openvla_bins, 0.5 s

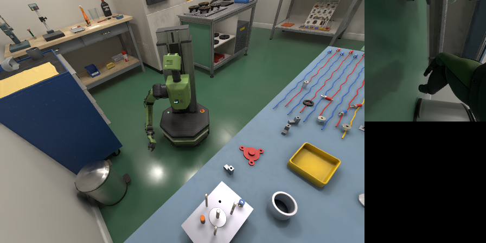R -325 285 1548, -33 94 -3, 76 25 -60, 17, tips 15 25 125, 15 70 126, 7 44 74, -10 40 66. Base. Camera 1351, -13 -68 -72

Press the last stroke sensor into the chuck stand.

128 128 128 128 128 128 46 128 128 128 128 128 128 128 128 128 128 128 128 218 128 128
